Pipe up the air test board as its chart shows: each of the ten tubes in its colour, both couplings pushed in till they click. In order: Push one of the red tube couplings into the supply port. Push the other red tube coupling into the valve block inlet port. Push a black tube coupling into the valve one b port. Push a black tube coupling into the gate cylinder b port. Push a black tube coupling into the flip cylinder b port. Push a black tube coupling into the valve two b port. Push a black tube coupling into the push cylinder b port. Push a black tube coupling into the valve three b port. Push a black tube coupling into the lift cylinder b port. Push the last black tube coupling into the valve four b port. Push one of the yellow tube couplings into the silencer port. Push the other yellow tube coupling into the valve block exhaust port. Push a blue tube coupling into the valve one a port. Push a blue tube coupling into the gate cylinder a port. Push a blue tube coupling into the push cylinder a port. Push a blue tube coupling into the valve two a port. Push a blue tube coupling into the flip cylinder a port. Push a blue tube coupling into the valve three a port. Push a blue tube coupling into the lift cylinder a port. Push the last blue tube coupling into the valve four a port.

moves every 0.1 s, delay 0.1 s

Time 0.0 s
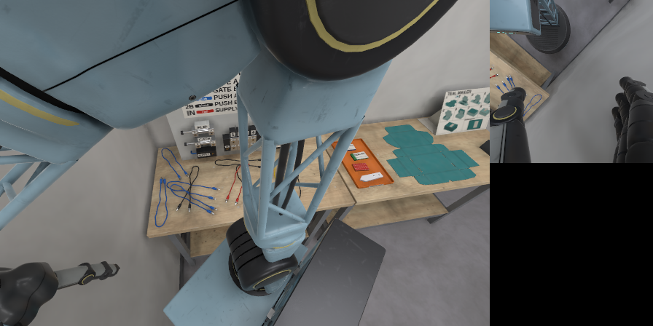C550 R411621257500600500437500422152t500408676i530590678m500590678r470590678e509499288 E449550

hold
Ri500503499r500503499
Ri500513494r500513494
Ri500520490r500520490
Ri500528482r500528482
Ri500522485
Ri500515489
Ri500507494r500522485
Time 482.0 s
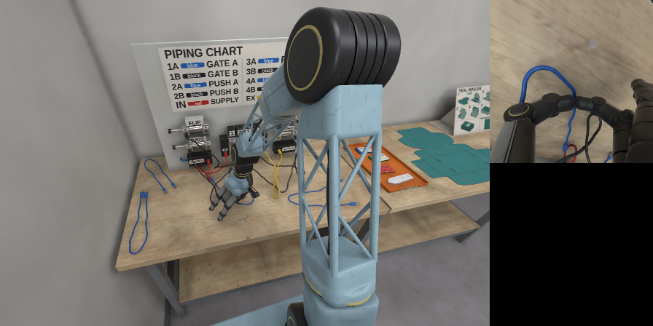C539 R488676396486599507424494435000t500493658i530603672m500514660r470603673e530517327 E484540

Rr500498501
R500499500r500502499
R501498498i500497501
R501497496
R501495492
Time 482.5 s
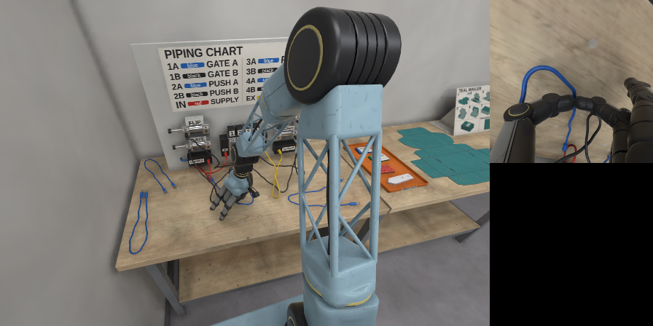C539 R489676395486599507424494435000t500493658i530595676m500514660r470604673e531517326 E484540

R501492488499499499500
R501489483
R502487480499499499500
R502483477498499498500
R501479477498499498500
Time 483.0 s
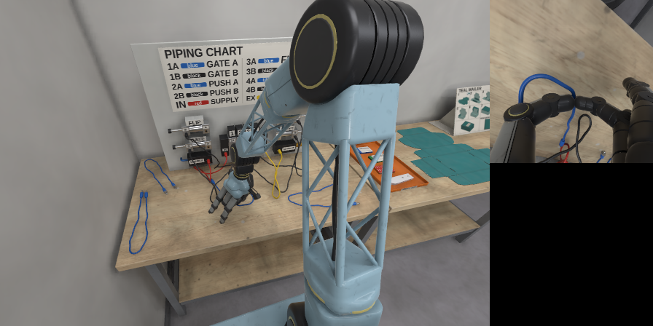C539 R489670387488599505425494434000t500493658i530594676m500514660r470606672e531512316 E484540

R499475479498498498500
R498472482498498498500t500517488
R495470487498498498500
R493467492498498498500
R491464497497497498500
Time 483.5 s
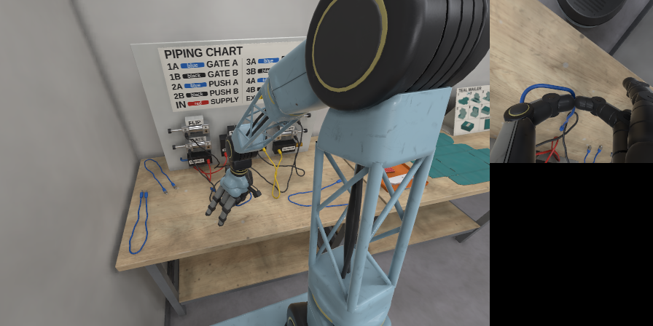C539 R488655377491600502427495431000t500494658i530594676m500514660r470606672e532507299 E484540

R489462501497497498500m500473482
R487462504497497498500
R484463505498496498500
R481466506498495498500t500517487
R478470506498494498500
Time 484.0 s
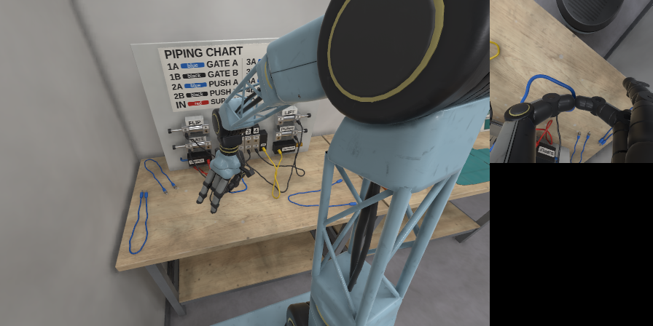C539 R481634378495600498432495427000t500494659i530594676m500514660r470606672e532505293 E484540

R474474508499493499500
R470478508499492499500
R466482508499490500500
R463486509500489500500
R463487509500489500500
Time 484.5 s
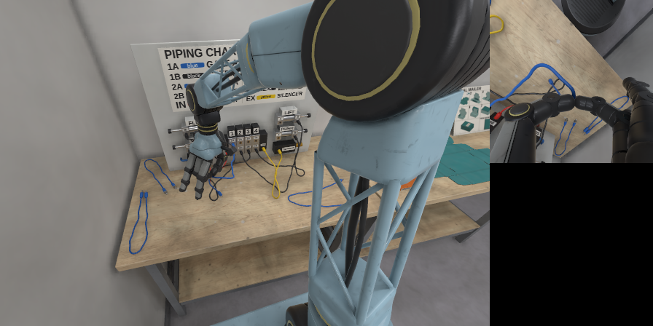C539 R465622382497600495445495417000t500494659i530594676m500514660r470606672e528507300 E484540

R462489508500489500500
R466491508500490500500
R471493507500491501500
R477494505500493501500e489505510
R482495504500494501500
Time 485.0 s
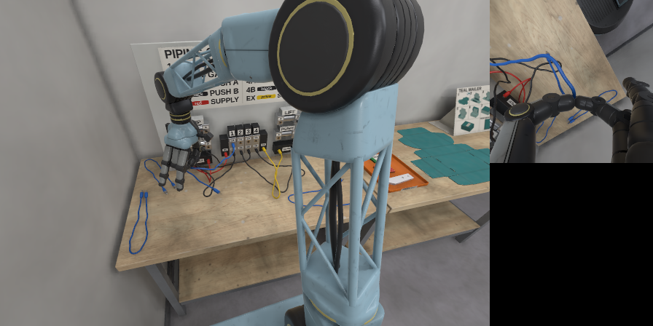C539 R447617386498600494461494408000t500494659i530594676m500514660r470606672e522511309 E484540

R487496502501496500500
R493497502501498500500
R496499501
hold
R500500500
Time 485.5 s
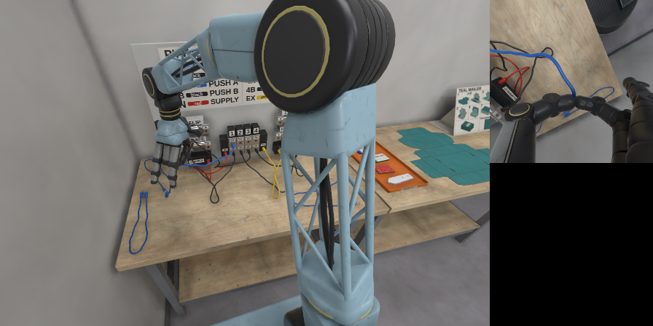C539 R442615387499600495466495406000t500494659i530594676m500514660r470606672e520512311 E484540

hold
hold
hold
hold
hold
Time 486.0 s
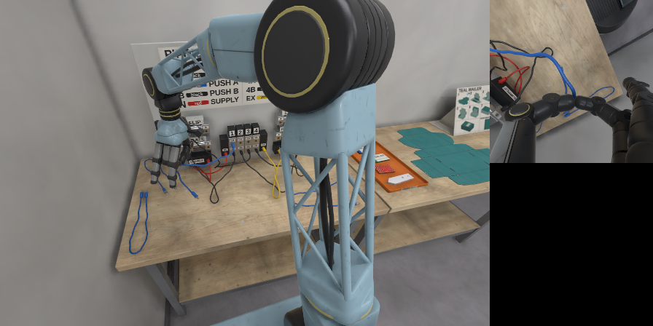C539 R442615387499600495466495406000t500494659i530594676m500514660r470606672e520512311 E484540

hold
hold
hold
R501505499
R502511499
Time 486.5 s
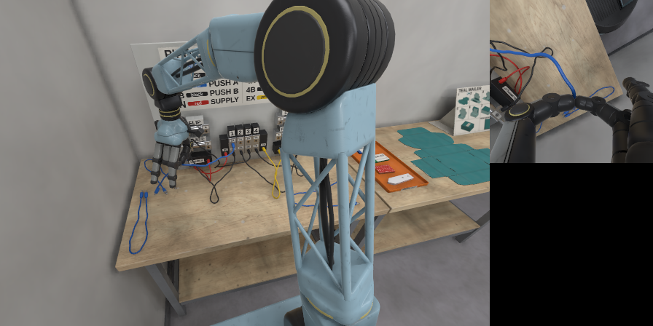C539 R442615387499600495466495406000t500494659i530594676m500514660r470606672e520512311 E484540

R504521498
R506529498
R507537497
R508542497500501501500
R509543497
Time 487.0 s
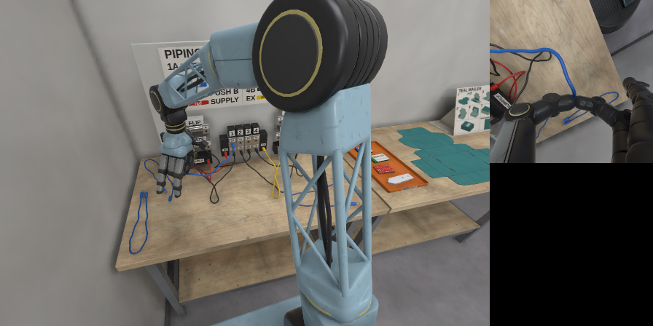C539 R445631386499600495466495406000t500494659i530594676m500514660r470606672e519513315 E484540

R510542496
R511541495501501500500
R513540494
R515538494501501500500
R516536494
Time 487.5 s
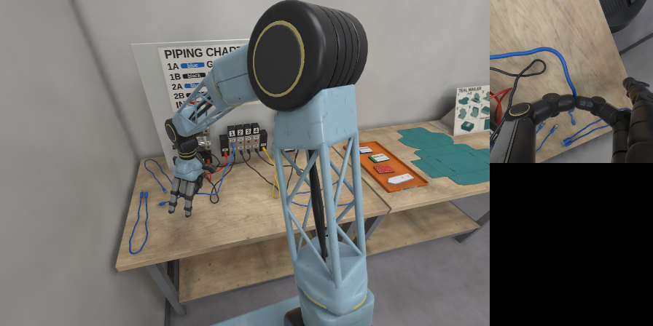C539 R451654384498600495464495407000t500494659i530594676m500514660r470606672e518516321 E484540

R516535494501501500500
R516534494501502500500
R515532494
R513530495
R511525496
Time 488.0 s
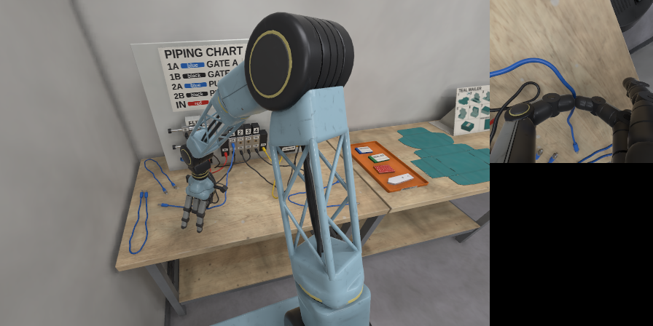C539 R459673381498600497462496408000t500494659i530594676m500514660r470606672e516520328 E484540

R509520496
R506514498
R504509499i500501500
Rt500509491i500508496m500481487r500505496
Rt500493497i500509495m500496495r500514490
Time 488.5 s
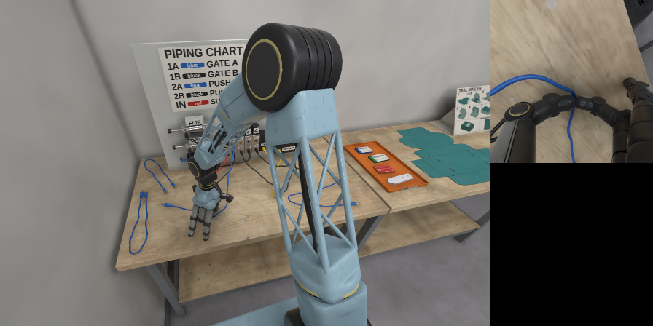C539 R463681380498600497462496408000t500494659i530596676m500514660r470606672e516522331 E484540

Rt500482500i500521488m500508500r500513490
Rt500481500i500520487m500511500
Rt500482501i500518487m500512502
Rt500487500i500511491m500506501
Rt500495500m500501501r500506496
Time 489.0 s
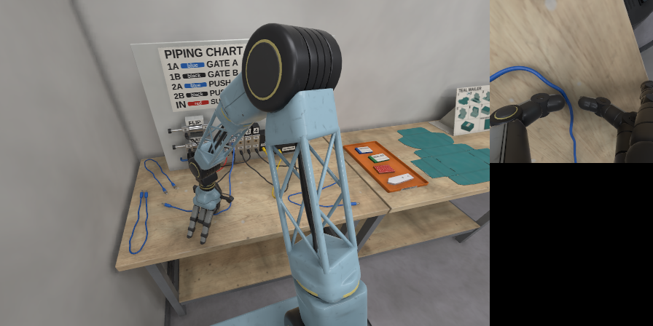C539 R463681380498600497462496408026t500474658i530620661m500524660r470614666e516522331 E484540

Rt500501500
R500495500t500500501m500503500r500505496
R500491500t500502501m500501500r500507494
R500488500t500497500m500505500
R500489500t500500499m500501500
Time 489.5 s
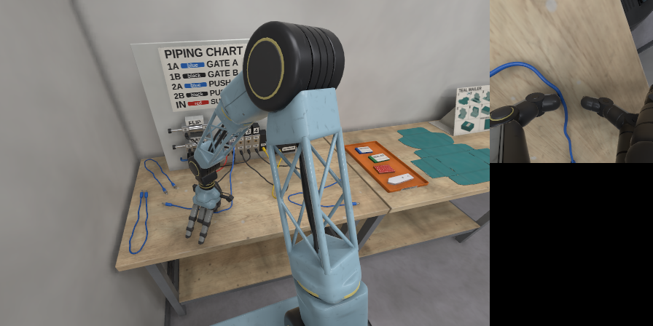C539 R463679380498600497462496408031t500471658i530625657m500526660r470623659e517521329 E484540

R501494500t500496500m500505500r500502498
R501498500t500494500m500507500
Rt500490505m500510504
Rt500489509m500511509
Rt500488514m500510513r500503497
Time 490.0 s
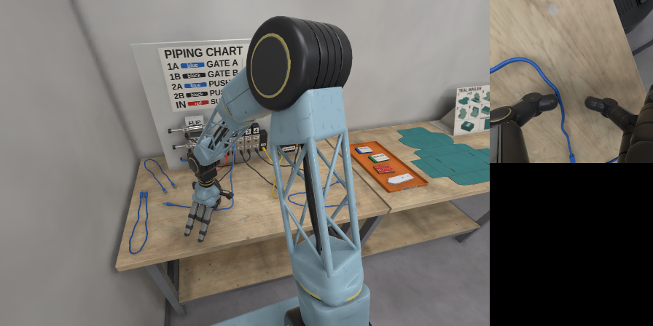C539 R463676380498600497462496408047t500464660i530625657m500535663r470623659e517520328 E484540

Rt500488514m500507512
Rt500488510m500511509
Rt500491505m500510505
Rm500507502
hold
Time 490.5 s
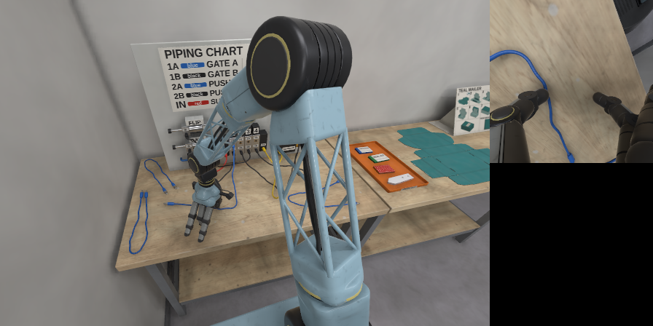C539 R463677380498600497462496408082t500446677i530625657m500551678r470622659e517520328 E484540

hold
Rt500500499
hold
hold
hold
